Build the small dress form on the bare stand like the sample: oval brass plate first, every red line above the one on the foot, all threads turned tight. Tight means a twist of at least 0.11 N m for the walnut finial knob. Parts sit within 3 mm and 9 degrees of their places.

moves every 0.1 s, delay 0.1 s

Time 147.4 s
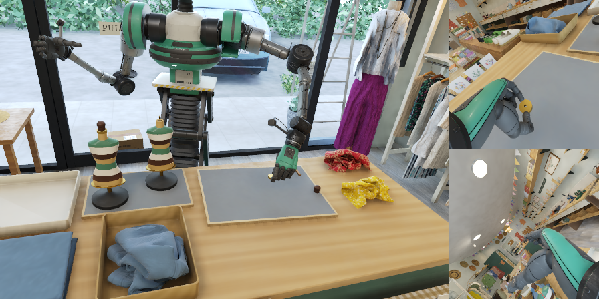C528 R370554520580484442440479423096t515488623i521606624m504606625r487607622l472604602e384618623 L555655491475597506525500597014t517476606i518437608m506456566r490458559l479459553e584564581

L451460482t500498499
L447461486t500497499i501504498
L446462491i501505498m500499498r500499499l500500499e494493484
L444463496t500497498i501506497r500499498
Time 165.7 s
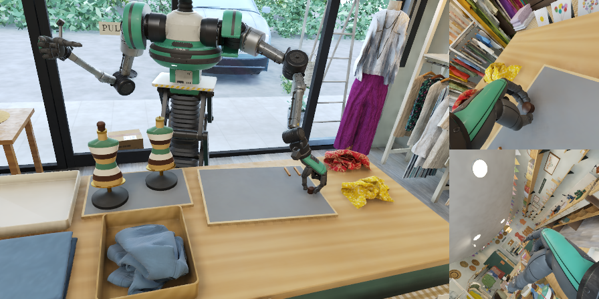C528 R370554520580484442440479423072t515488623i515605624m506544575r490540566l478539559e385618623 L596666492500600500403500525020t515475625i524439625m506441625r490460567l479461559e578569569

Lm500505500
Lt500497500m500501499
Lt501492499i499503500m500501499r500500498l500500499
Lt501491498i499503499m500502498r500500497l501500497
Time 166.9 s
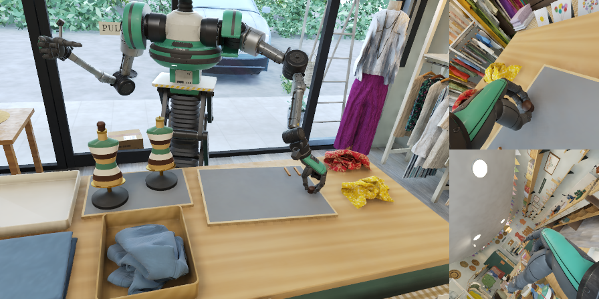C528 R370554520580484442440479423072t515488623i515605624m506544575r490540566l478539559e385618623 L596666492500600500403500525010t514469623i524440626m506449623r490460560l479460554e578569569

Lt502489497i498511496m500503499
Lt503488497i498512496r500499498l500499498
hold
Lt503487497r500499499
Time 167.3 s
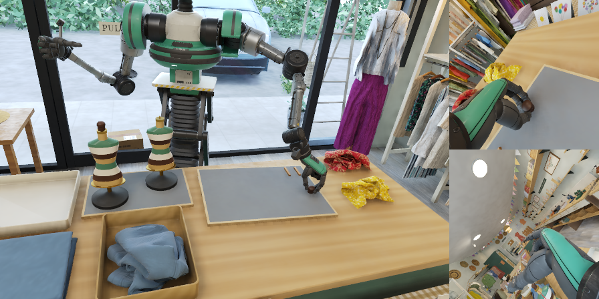C528 R370554520580484442440479423072t515488623i515605624m506544575r490540566l478539559e385618623 L596666492500600500403500525008t514469623i525440626m506451623r490459557l478459551e578569569

Li497512496r499498499
Li497513495
hold
Lt502493498i499508498m500501500
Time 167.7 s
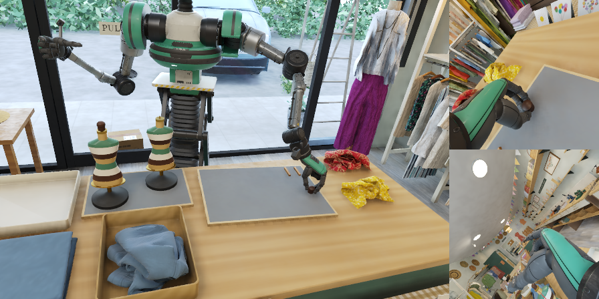C528 R370554520580484442440479423072t515488623i515605624m506544575r490540566l478539559e385618623 L596666492500600500403500525008t514468624i524440626m506451623r490457556l478458551e578569569

L500500501499500500500t500499500i500501500m500501500r500501500
L500497501498500501500t500501500i500499500m500499500
L500491501t500502500i499498500m500498500
L500484500500500500500t500502500m500497500
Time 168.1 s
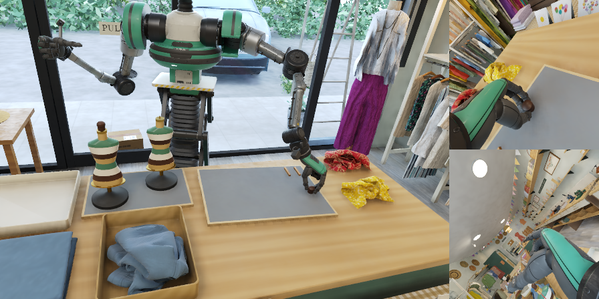C528 R370554520580484442440479423072t515488623i515605624m506544575r490540566l478539559e385618623 L596665493500600498403500525010t514470624i525439626m506451624r490458556l478458551e578568570

L500479500501500499500t500502500i500498500m500496500
L500479500t501507500i500493499m500487501r500500503l500501501
L500483499501500500500t501512500i500488499m500480501r500501504l501502505
L500489500t501517500i499485499m500477501r500502507l500502504
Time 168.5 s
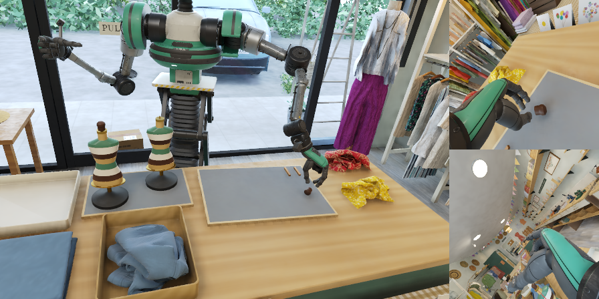C528 R370554520580484442440479423072t515488623i515605624m506544575r490540566l478539559e385618623 L596657493500600499403501525018t514473624i524435626m506445624r490458556l478458551e580565572

L500495500501500500500t501518501i500484500m500478501l501501506
Lt501517501i500485500m501482501r500500504
Lt500509500i500490500r500500502l501501504
Lt500502500m500494500r500500502l500500502
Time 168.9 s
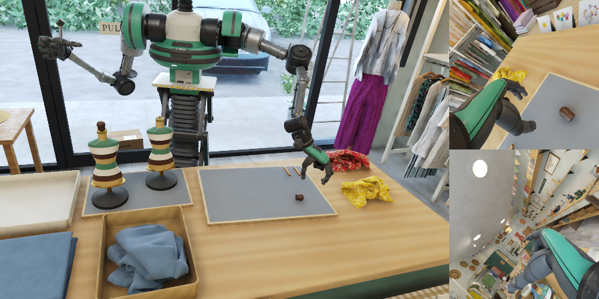C528 R370554520580484442440479423072t515488623i515605624m506544575r490540566l478539559e385618623 L596655493500600500403500525063t515494625i524416626m506416625r490460563l479460557e581564573

Lr500500502l500500501
Lt500499500
hold
L498499499500501500500t500498500i500504500m500505500
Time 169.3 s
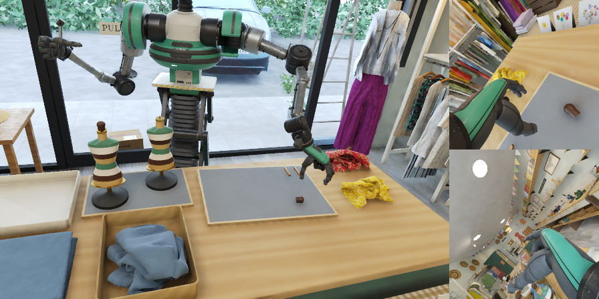C528 R370554520580484442440479423072t515488623i515605624m506544575r490540566l478539559e385618623 L596655492500600500403500525070t515496625i524411625m506411626r490460566l479461559e581564573

L494499494500504500500t500497500
L489498488500508500500i500504500
L482496481500511500500t500497500
L477496476500512500500t500501500i500500499
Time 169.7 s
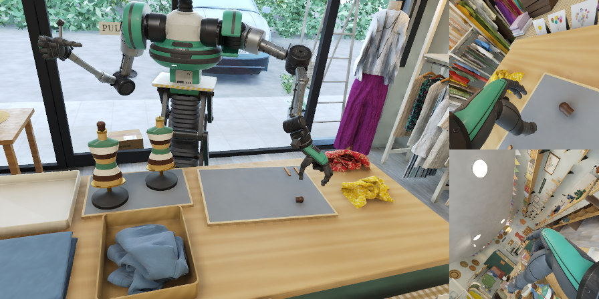C528 R370554520580484442440479423072t515488623i515605624m506544575r490540566l478539559e385618623 L593654490500600500405500531064t515494625i524415625m506415626r490460566l479461559e580564572

L476498475500511500500t500495500i500503500m500504499r500500499
L480501478500509500500t500501500i500501500m501500500r500501500
L485503484499507500500t500499500m500501500r500501500
L491504491499504500500t500500499i500499500m500498500r500500501
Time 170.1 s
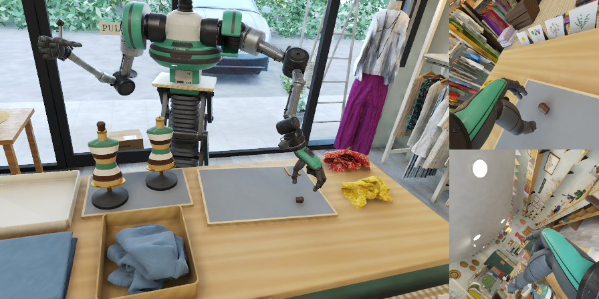C528 R370554520580484442440479423072t515488623i515605624m506544575r490540566l478539559e385618623 L584654480500600501411500546059t515491625i524417625m506417625r490460566l479461559e576567566

hold
Lt500499500
hold
hold
hold
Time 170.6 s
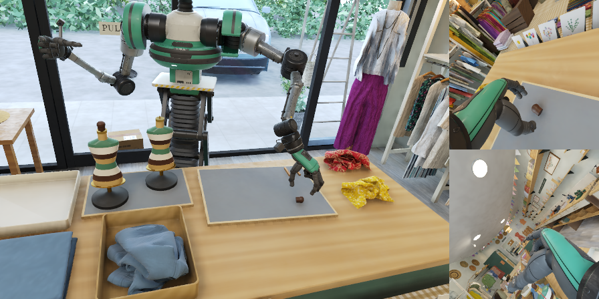C528 R370554520580484442440479423072t515488623i515605624m506544575r490540566l478539559e385618623 L582655477500600500413500549060t515491625i524416625m506416625r490460566l479461559e575568565

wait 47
R500501500 L500499500
R500505500e501506499 Le502499499
R500509500e501510498 Le503502501
R500512500e500514498 L500499500e505507503
R500513500e499516498 L500497499e506509504
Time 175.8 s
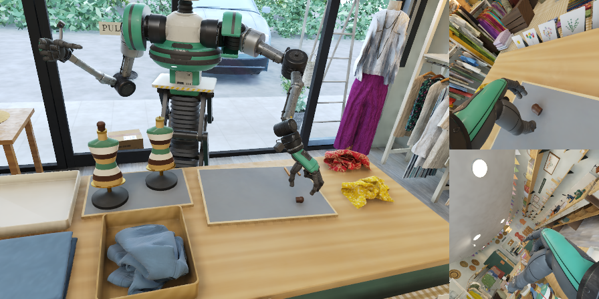C528 R370557520580484442440479423072t515488623i515605624m506544575r490540566l478539559e385620623 L582655477500600500413500549060t515491625i524416625m506416625r490460566l479461559e576568565

R500516500e500518498 Le506511504
R500517500e500520498 Le506512505
R500519500e500520498 Le506512505
R500520500e500521498 Le506513505
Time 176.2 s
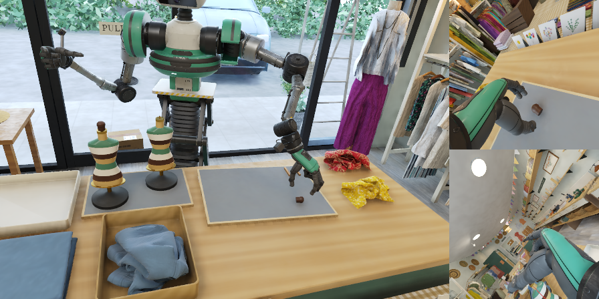C528 R370564520580484442440479423072t515488623i515605624m506544575r490540566l478539559e385627622 L582655477500600500413500549060t515491625i524416625m506416625r490460566l479461559e578572566

R500519500e500521498 L500498500e506513504
R500519500e500521498 Le506513504
R500517500e501519498 L500499500e505513503
R500515500e501517498 Le504512503
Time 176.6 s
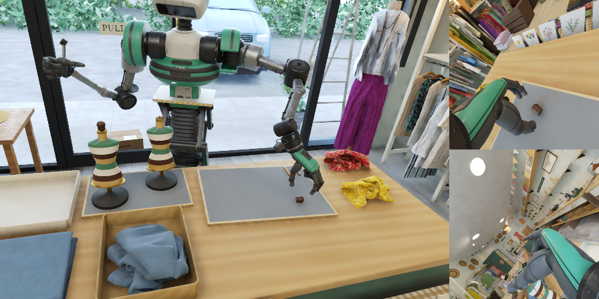C528 R370573519580484442440479423072t515488623i515605624m506544575r490540566l478539559e386637622 L582654477500600500413500549060t515491625i524416625m506416625r490460566l479461559e581578568

R500512501e501514498 Le503510502
R500510501e501511498 L500501500e502508501
R500506501e501507499 Le501505501
R500503500e501504499
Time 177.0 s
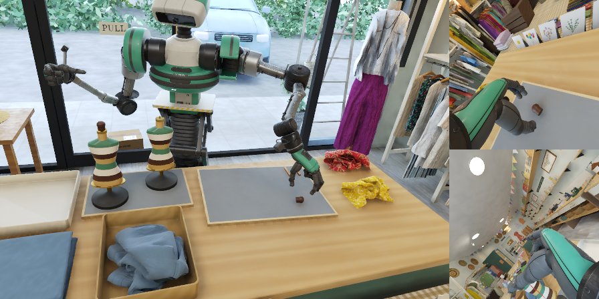C528 R370578520580484442440479423072t515488623i515605624m506544575r490540566l478539559e386643621 L582654477500600500413500549060t515491625i524416625m506416625r490460566l479461559e582583569

R500501500
hold
hold
hold
hold
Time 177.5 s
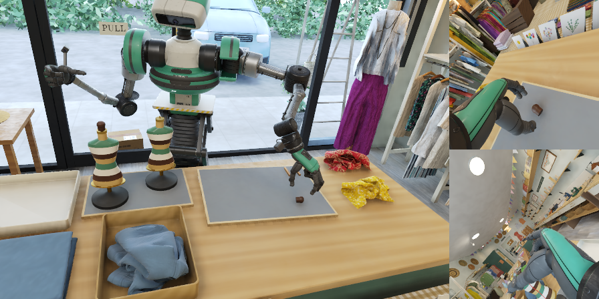C528 R370579520580484442440479423072t515488623i515605624m506544575r490540566l478539559e386644620 L582654477500600500413500549060t515491625i524416625m506416625r490460566l479461559e582583569

hold
Li500499500
Lt500504500i499494501m499509498
Lt500511501i496487501m499526485
Lt500518499i494483499m499535467
Lt500517498i494485498m501529456
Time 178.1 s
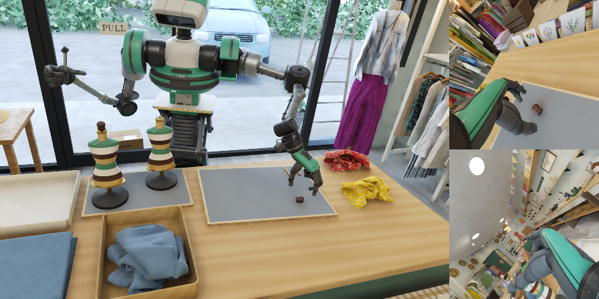C528 R370579520580484442440479423072t515488623i515605624m506544575r490540566l478539559e386644620 L582655477500600500413500549063t515498625i521406626m505435616r490460566l479461559e582583569

Li495492498m501514467
Li497497499m501504487
Lm500501494
hold
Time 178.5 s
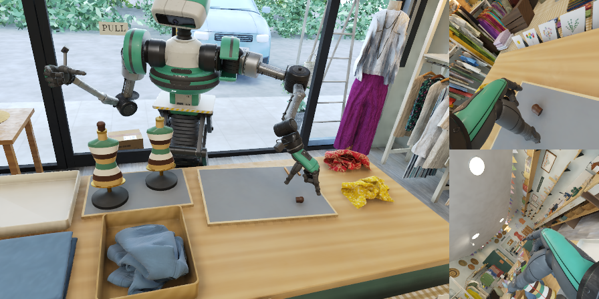C528 R370579520580484442440479423072t515488623i515605624m506544575r490540566l478539559e386644620 L582655477500600500413500549071t515512623i515395624m506456578r490460566l479461559e582584569

hold
L500500501498505501500t500496501i500505501
L500500501496510503500t500490501i500510501
L501500501493515505500t500488501i500511501
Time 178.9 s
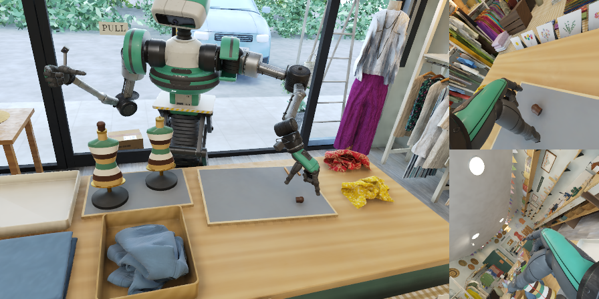C528 R370579520580484442440479423072t515488623i515605624m506544575r490540566l478539559e386644620 L582655477499600498415500553067t515510624i515398625m506456574r490460566l479461559e583583570

L501501500491519507500t500487500i500513500
L501502500490524510500t500488500i500513500
L500502500490528512500i500505500
L502501500492525511500t500488500i500511500m500500499r500500499
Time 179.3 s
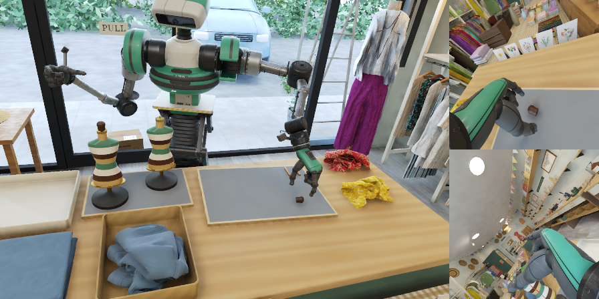C528 R370579520580484442440479423072t515488623i515605624m506544575r490540566l478539559e386644620 L581655477484598488436499576043t515494624i515415625m506456574r490460566l479461559e587581580

L502500499494520510500t500498500i500503500m501500500
L502500499495518509500t500495500i500506500
L502501499495517509500t500501500i500499500m500500501
L502501498496516509500i500499500
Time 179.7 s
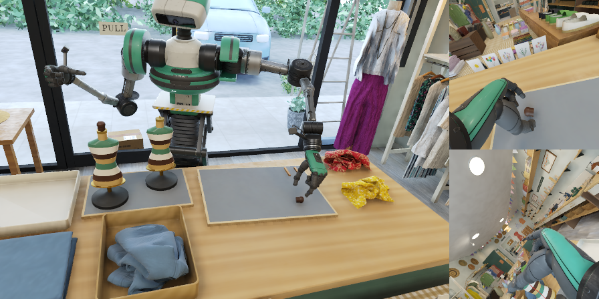C528 R370579520580484442440479423072t515488623i515605624m506544575r490540566l478539559e386644620 L581656477466593487462499592034t515487624i515421625m507456574r490460566l479461559e588580584

L501501498497516509500t500501500
L500501498498517509500
L500501498498518510500
L499501498498519511500e489522476
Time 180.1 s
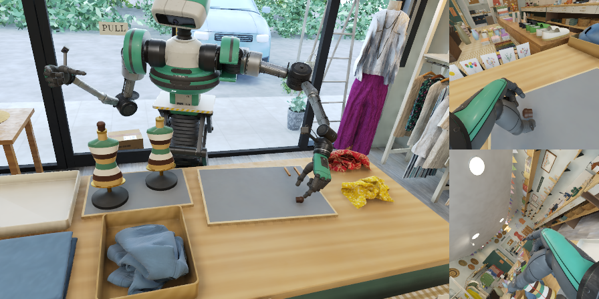C528 R370579520580484442440479423072t515488623i515605624m506544575r490540566l478539559e386644620 L581656476452587494485499599035t515488624i515419625m506456575r490460566l479461559e586583580

L499500498499515509500
L500501499500509506500
L500499499500504502500
hold
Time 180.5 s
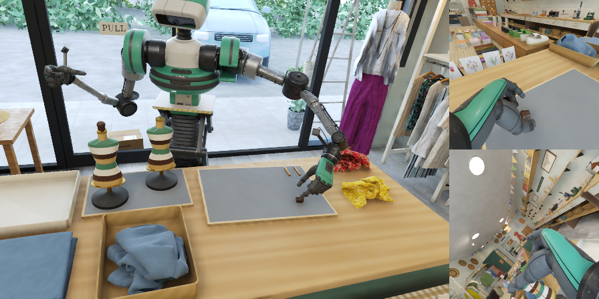C528 R370579520580484442440479423072t515488623i515605624m506544575r490540566l478539559e386644620 L581656475441581503504500600035t515488624i515419625m506456575r490460566l479461559e582590571

hold
L501500500500500500500
hold
L500500500
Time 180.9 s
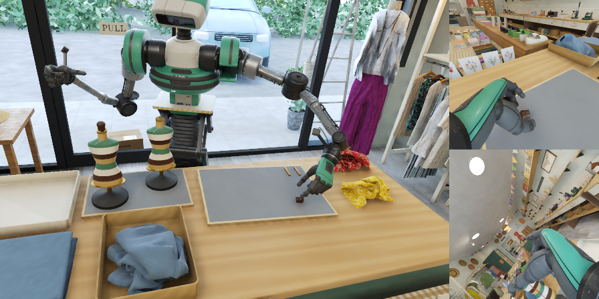C528 R370579520580484442440479423072t515488623i515605624m506544575r490540566l478539559e386644620 L581656476442581503505500600035t515488624i515419625m506456575r490460566l479461559e582591570

hold
hold
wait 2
L500506500
L500512500
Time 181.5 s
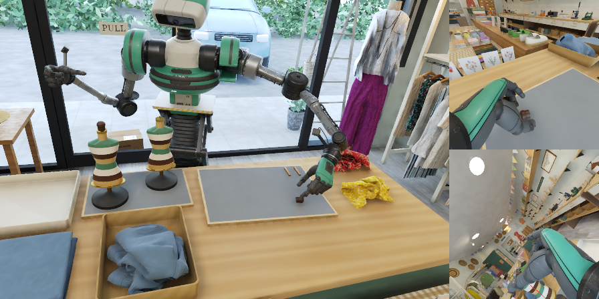C528 R370579520580484442440479423072t515488623i515605624m506544575r490540566l478539559e386644620 L581656476442581503505500600035t515488624i515419625m506456575r490460566l479461559e582591571

L499516500
L500516501
L500515501e495512497
L500513501e495512498
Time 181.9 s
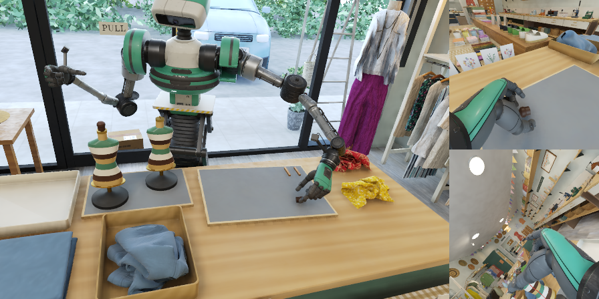C528 R370579520580484442440479423072t515488623i515605624m506544575r490540566l478539559e386644620 L581662476442581503505499600035t515488624i515419625m506456575r490460566l479461559e580594569

L500508501
hold
hold
hold
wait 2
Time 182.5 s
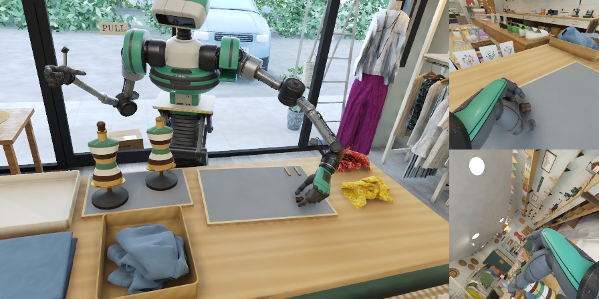C528 R370579520580484442440479423072t515488623i515605624m506544575r490540566l478539559e386644620 L581666476442581503505500600035t515488624i515419625m506456575r490460566l479461559e579597568

L500499499
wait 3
Lt500499500i500501500
Lt500495500i500505500
hold
Lt500495500i500505500
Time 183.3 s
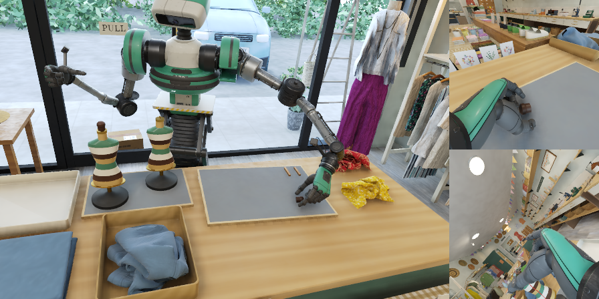C528 R370579520580484442440479423072t515488623i515605624m506544575r490540566l478539559e386644620 L581666476442581503505500600033t515487624i515421625m506456575r490460566l479461559e578597568

Lt500496500i500505500
Lt500496500i500505500
Lt500496500i500505500
Lt500496500i500505500
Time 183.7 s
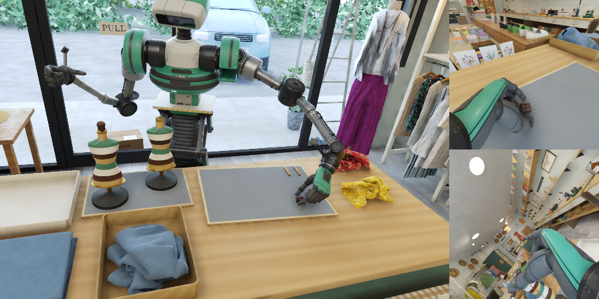C528 R370579520580484442440479423072t515488623i515605624m506544575r490540566l478539559e386644620 L581666476442581503505500600024t515481625i515427625m506456575r490460566l479461559e578597568

Lt500496500i500505500
Lt500496500i500505500
Lt500495500i500505500
Lt500495500i500505500
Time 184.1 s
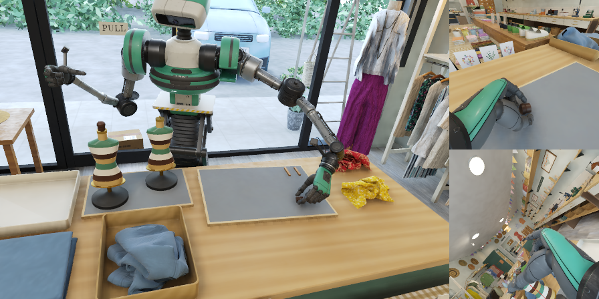C528 R370579520580484442440479423072t515488623i515605624m506544575r490540566l478539559e386644620 L581666476442581503505500600017t515476625i516433625m506456575r490460566l479461559e578597568

Lt500495500i500505500
Lt500495500i500505500
Lt499495500i500505500
Lt500497499i500504499m500500499
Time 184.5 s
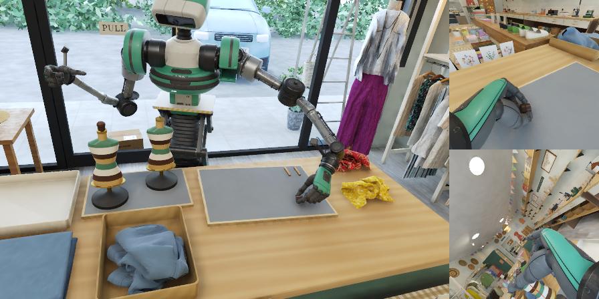C528 R370579520580484442440479423072t515488623i515605624m506544575r490540566l478539559e386644620 L581666476442581503505500600009t516471625i516438626m506456575r490460566l479461559e578597568

Lt500492497i501509497m500500497r500500498l500500499
Lt501486495i502514494r500500497l501500497
Li502513495m500500497r500500497
Lt501484496i502513496m500500497r500500497l501499497
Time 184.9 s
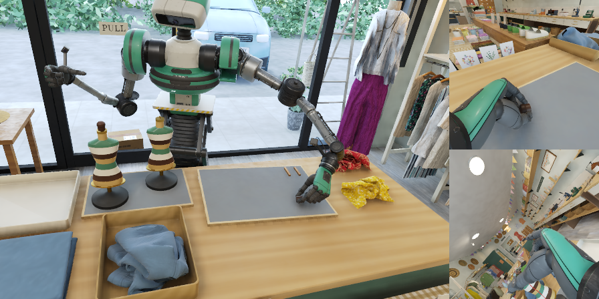C528 R370579520580484442440479423072t515488623i515605624m506544575r490540566l478539559e386644620 L581666476442581503505500600007t515470624i516440625m506456572r490460564l479461558e578597568

Lm500500497r500500497
Lm500500497l500500498
Lt502486496i503515495m500500497r500500497l500500498
hold
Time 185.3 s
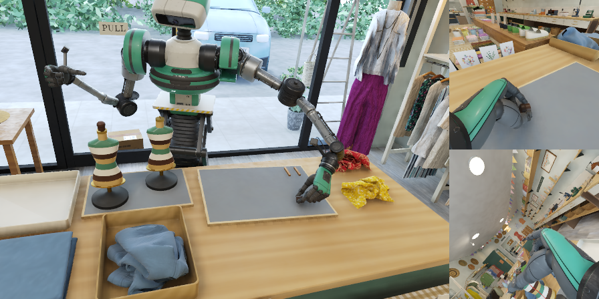C528 R370579520580484442440479423072t515488623i515605624m506544575r490540566l478539559e386644620 L581666476442581503505500600007t515469624i515439626m506456569r490460561l479460555e578597568

Lm500500497r500499497l500499498
L500493500
L499484500499500499500m500500497l500499498
L495484501499500491500
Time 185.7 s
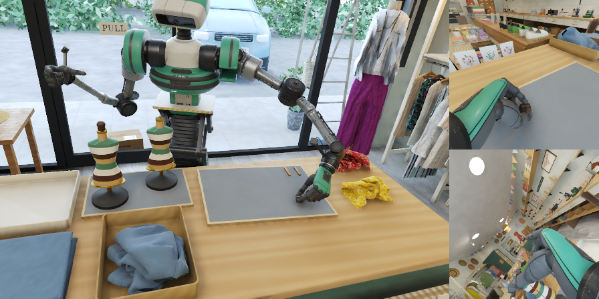C528 R370579520580484442440479423072t515488623i515605624m506544575r490540566l478539559e386644620 L581665476442581503505499600007t515469624i517439626m506456566r490459557l478459552e579596568

L491492502499500482500m500499498r500499499l500499499
L487496502499500476500
L485498502499500472500
L484499502498500472500r499498499
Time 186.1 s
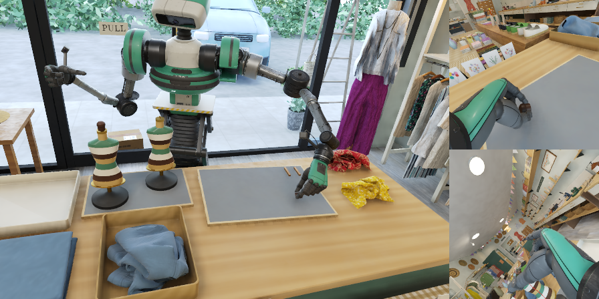C528 R370579520580484442440479423072t515488623i515605624m506544575r490540566l478539559e386644620 L578661476462592502505499600007t515469624i517439626m506455563r490459556l478458551e584588576

L485499501498500474500
L486500501498500474500
L486501502498500473500
L485502502499500471500
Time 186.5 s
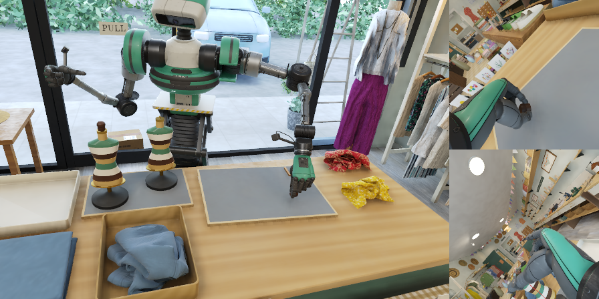C528 R370579520580484442440479423072t515488623i515605624m506544575r490540566l478539559e386644620 L573661477501600500505500600007t515469624i517439626m506455563r490457556l478458551e586584579

L484501501498499469500e494505485
L484502500498499468500
L486502500498500469500
L487503501498500471500
